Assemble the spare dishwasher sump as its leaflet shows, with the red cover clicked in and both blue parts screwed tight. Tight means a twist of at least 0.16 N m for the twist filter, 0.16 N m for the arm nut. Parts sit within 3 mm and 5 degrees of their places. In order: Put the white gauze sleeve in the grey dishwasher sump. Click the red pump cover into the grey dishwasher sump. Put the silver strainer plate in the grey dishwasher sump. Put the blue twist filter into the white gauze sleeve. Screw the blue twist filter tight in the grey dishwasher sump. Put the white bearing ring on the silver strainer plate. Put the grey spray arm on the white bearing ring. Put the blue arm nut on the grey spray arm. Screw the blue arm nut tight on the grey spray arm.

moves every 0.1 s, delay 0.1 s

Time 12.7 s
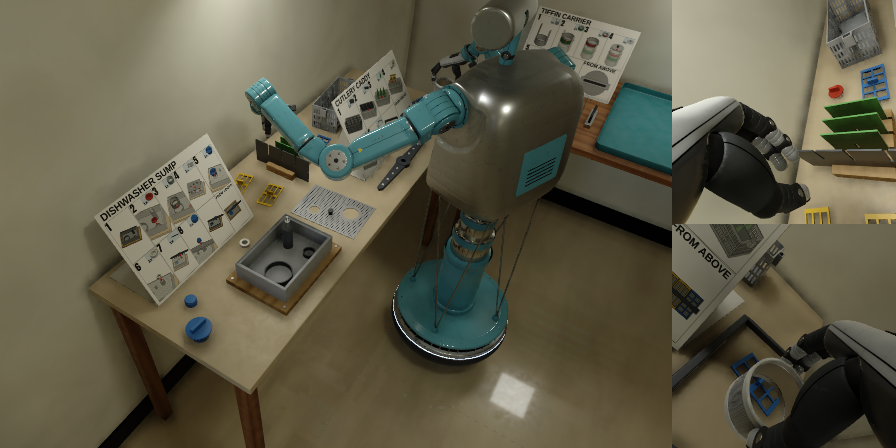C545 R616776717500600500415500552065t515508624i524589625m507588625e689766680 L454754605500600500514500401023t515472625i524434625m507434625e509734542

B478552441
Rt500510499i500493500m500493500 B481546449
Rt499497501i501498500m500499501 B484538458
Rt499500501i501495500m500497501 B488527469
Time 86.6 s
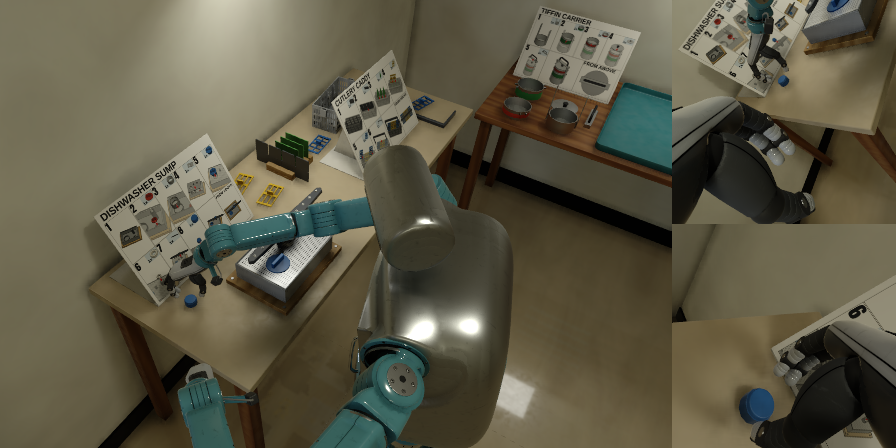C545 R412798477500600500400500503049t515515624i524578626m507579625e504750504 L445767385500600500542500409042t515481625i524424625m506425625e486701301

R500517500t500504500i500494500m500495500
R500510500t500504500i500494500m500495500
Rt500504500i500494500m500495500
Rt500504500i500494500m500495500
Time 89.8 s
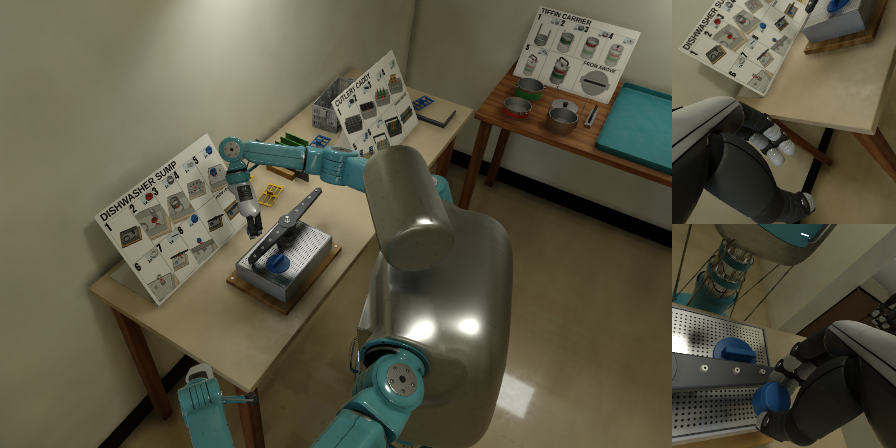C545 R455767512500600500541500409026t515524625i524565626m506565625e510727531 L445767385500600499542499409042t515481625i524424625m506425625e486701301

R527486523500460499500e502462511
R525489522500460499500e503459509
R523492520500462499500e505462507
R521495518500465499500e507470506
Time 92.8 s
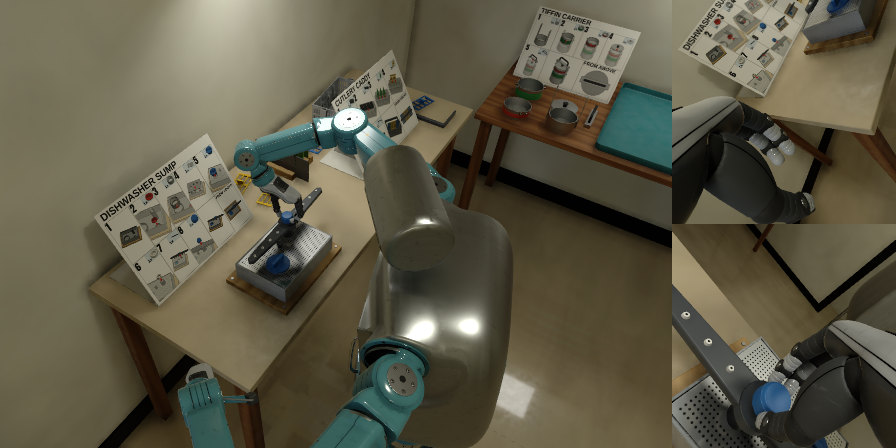C545 R476771527499600500592501461026t515523624i524564626m506564625e518706540 L445767385500600500542499409042t515481625i524424625m506425625e486701301

R500501498499551500500
R500501498499552500500e531501518
R500502498500552500500
R500502498500552500500
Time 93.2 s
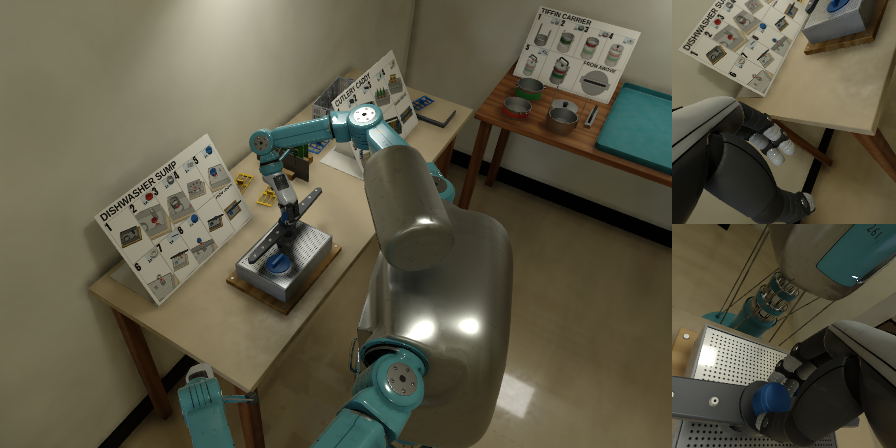C545 R475771527500600501542501409026t515523624i524564626m506564625e528707546 L445766385500600500542500409042t515481625i524424625m506425625e486701301

R500501498499552501500
R499501498499552501500e547500514
R499501498499552500500
R499502499499552500500
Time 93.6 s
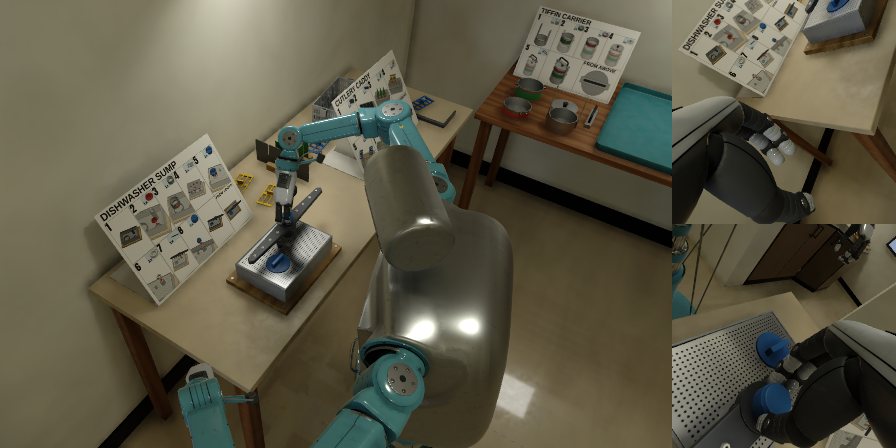C545 R475772527500600502468502405026t514522624i524563625m506564625e546707553 L445767385500600500542499409042t515481625i524424625m506425625e486701301

R500502499499548501500
R500502499499544501500
R500502499499541500500
R500502498499540500500t506517497i499492498
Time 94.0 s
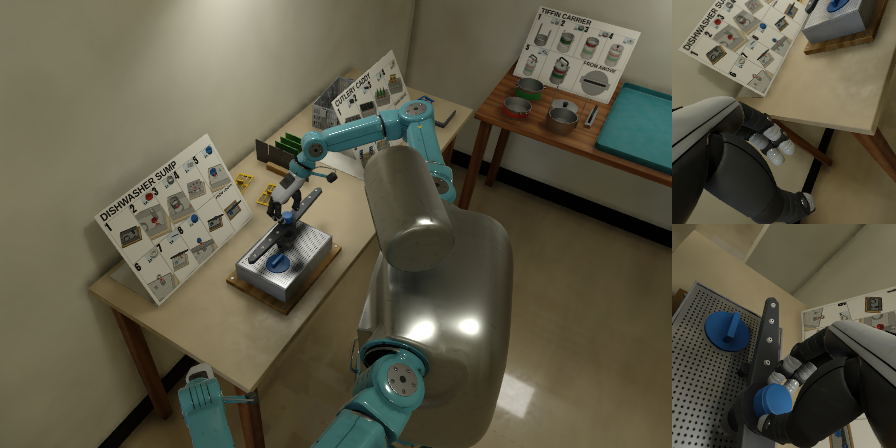C545 R475772527500600501415501447026t513523624i524563625m506564625e561708554 L445767385500600500542500409042t515481625i524424625m506425625e486701301

R500502498500539500500
R500502498500539500500e500497501
R500502498500541500500
R500502498500543501500
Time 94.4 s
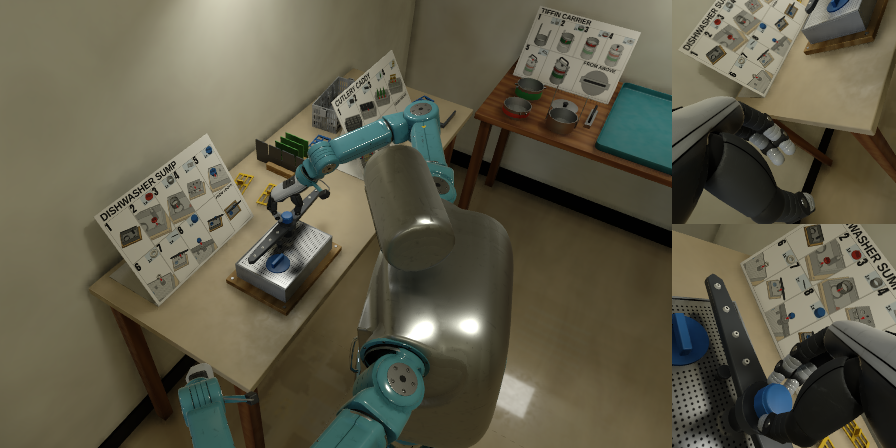C545 R475772528501600501400501502026t513523624i524563626m506565625e565708554 L445766385500600500542500409042t515481625i524424625m506425625e486701301

R500502499499547501500
R500502499499551500500
R499502499500552500500t507516496
R500502498501552500500
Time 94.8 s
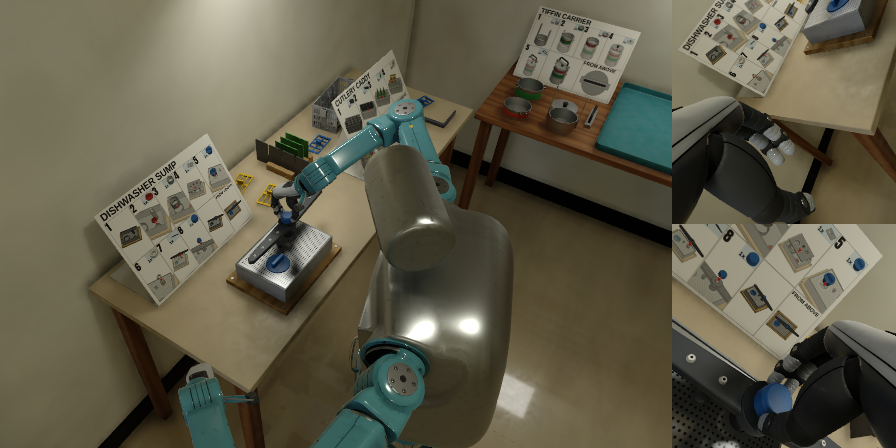C545 R475772528501600499425501566026t513524624i524564626m506565625e554707554 L445767385500600499542499409042t515481625i524424625m506425625e486701301

R500502499500552500500e447499484
R500502499500552500500
R500501499500551499500
R500502499500547499500i498490497e466502483
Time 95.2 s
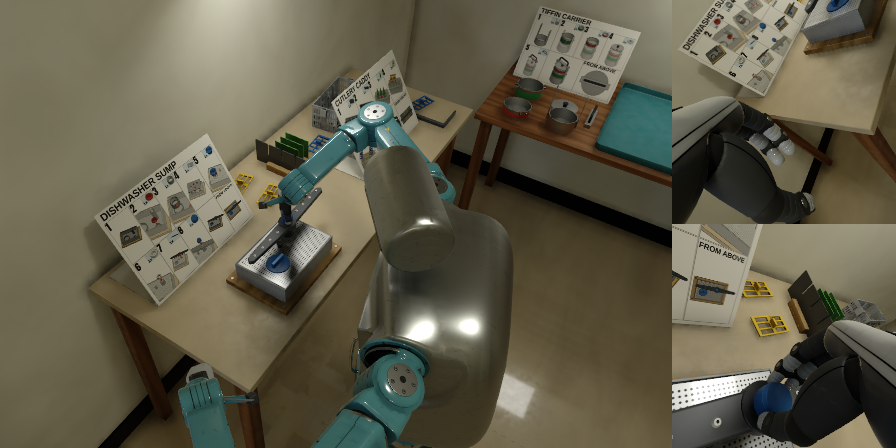C545 R475772528500600499491501600026t514524624i524564626m506566625e534707549 L445767385500600499542499409042t515481625i524424625m506425625e486701301

R499502498501538499500e473494485
R499501498501526500500e480491488
R499501499500513500500
hold
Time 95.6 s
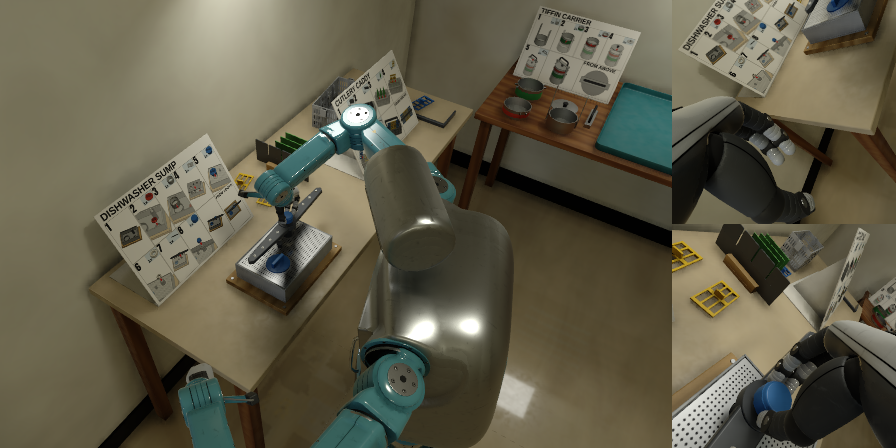C545 R475772528500600500538500592026t515525624i524565626m506566625e523705544 L445767385500600499542499409042t515481625i524424625m506425625e486701301

hold
hold
R499501498t503509498i498493498m500496499
R500501498500498500500t500502500i500499500m500499500e499494499
R500501498500489500500t500499500i500501500m500501500e503489501
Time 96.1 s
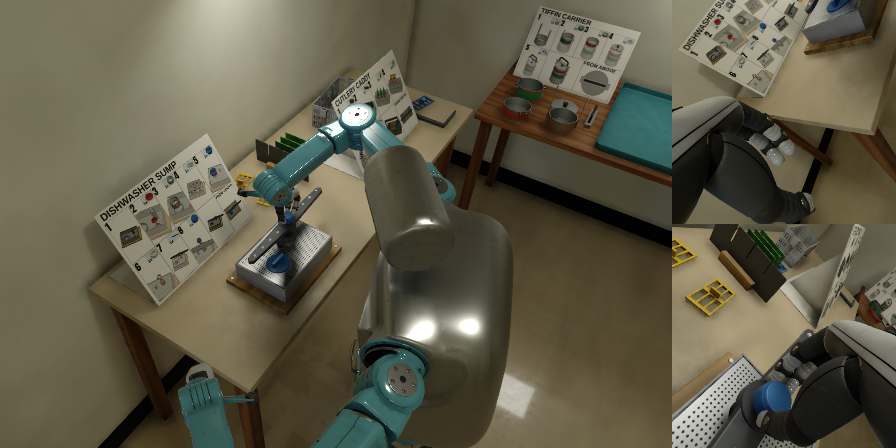C545 R475772528500600500540500592026t515525624i524565626m506566625e522705543 L445767385500600500542500409042t515481625i524424625m506425625e486701301

R500501498500477500500t500498500i500501500m500501500
R500501499500463500500t500498500i500501500m500502500
R499501499499454500500t500497500i500501500m500502500
R499500499499450500500t500496500i499506499m500505500
